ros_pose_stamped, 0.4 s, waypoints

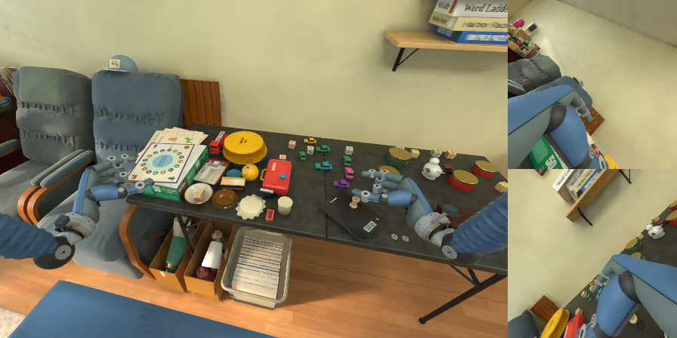R 750 -255 198, 39 90 -20, 92 -40 -1, 68, tips 27 7 198, 26 131 200, 11 70 120, -18 64 106. L 576 547 260, 83 -54 -10, -55 -79 -26, 69, tips 27 -5 198, 26 -130 200, 11 -70 120, -19 -64 107. Camera 102 21 764, 74 16 -66, 21 -98 0
right_pose: {position: {x: 0.7499, y: -0.2551, z: 0.1985}, orientation: {x: -0.649, y: -0.421, z: -0.529, w: 0.349}}
right_gripper: {position: 0.0681}
right_thumb: {thumb_x: 0.0267, thumb_y: 0.0065, thumb_z: 0.1981}
right_index: {index_x: 0.0264, index_y: 0.1312, index_z: 0.1998}
right_middle: {middle_x: 0.0105, middle_y: 0.0699, middle_z: 0.1200}
right_ring: {ring_x: -0.0182, ring_y: 0.0644, ring_z: 0.1064}
left_pose: {position: {x: 0.5757, y: 0.5474, z: 0.2601}, orientation: {x: 0.675, y: -0.303, z: 0.664, w: 0.105}}
left_gripper: {position: 0.0687}
left_thumb: {thumb_x: 0.0266, thumb_y: -0.0055, thumb_z: 0.1981}
left_index: {index_x: 0.0264, index_y: -0.1300, index_z: 0.1996}
left_middle: {middle_x: 0.0106, middle_y: -0.0702, middle_z: 0.1196}
left_ring: {ring_x: -0.0185, ring_y: -0.0643, ring_z: 0.1068}

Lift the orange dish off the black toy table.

right_pose: {position: {x: 0.7555, y: -0.2814, z: 0.1452}, orientation: {x: -0.765, y: -0.403, z: -0.435, w: 0.251}}
right_gripper: {position: 0.0426}
right_thumb: {thumb_x: 0.0267, thumb_y: 0.0249, thumb_z: 0.1980}
right_index: {index_x: 0.0270, index_y: 0.1153, index_z: 0.1998}
right_middle: {middle_x: 0.0104, middle_y: 0.0699, middle_z: 0.1204}
right_ring: {ring_x: -0.0186, ring_y: 0.0650, ring_z: 0.1068}
left_pose: {position: {x: 0.5901, y: 0.4974, z: 0.2256}, orientation: {x: 0.749, y: -0.299, z: 0.590, w: 0.037}}
left_gripper: {position: 0.0422}
left_thumb: {thumb_x: 0.0266, thumb_y: -0.0238, thumb_z: 0.1981}
left_index: {index_x: 0.0275, index_y: -0.1098, index_z: 0.1996}
left_middle: {middle_x: 0.0105, middle_y: -0.0697, middle_z: 0.1204}
left_ring: {ring_x: -0.0179, ring_y: -0.0640, ring_z: 0.1070}
